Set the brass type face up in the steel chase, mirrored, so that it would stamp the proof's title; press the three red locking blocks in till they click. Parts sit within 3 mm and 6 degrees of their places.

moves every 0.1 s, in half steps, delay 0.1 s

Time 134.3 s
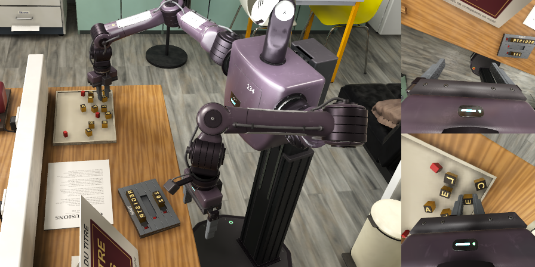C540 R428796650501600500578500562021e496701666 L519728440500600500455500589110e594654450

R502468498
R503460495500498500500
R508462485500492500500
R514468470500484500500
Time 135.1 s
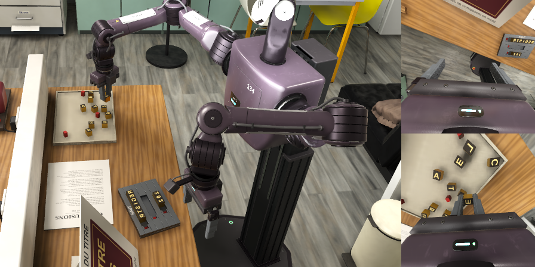C540 R435787630500600500551500586021e496700667 L519728440500600500455500589110e594654450

R548498372500434500500
R550498369498432500500e455478454
R550498371498432500500
R548496372498432500500
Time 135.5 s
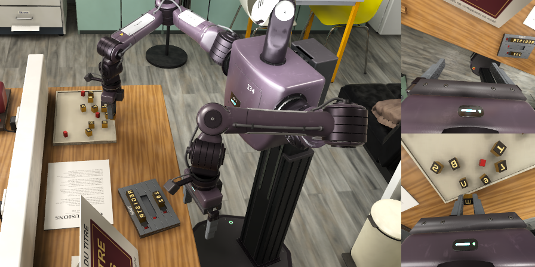C540 R444787606500600501508499600021e490697661 L519728440500600500455500589110e594654450

R548498372500434498500
R546498370500434498500e442476407
R548498372498432500500e449476398
R548496372498432500500
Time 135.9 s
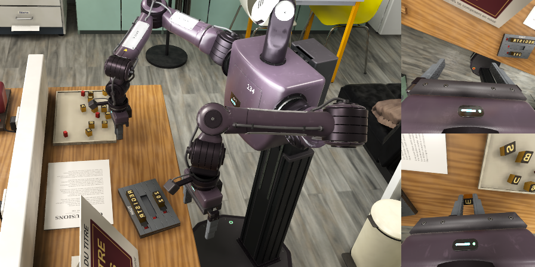C540 R455787573500600500452500588021e476691639 L519728440500600500455500589110e594654450

R548498372498434500500
R546498372500434500500
R546498374500432500500
R546498374498432500500e496492373
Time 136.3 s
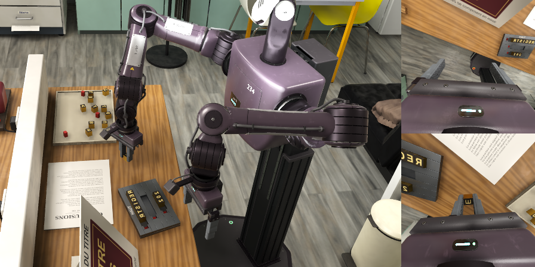C540 R465787545500600501414500552021e469689613 L520728440500600500455500589110e594654450

R546498374498434500500e509488369
R546496372498434500500
R546498374498432500500
R547498376500434500500
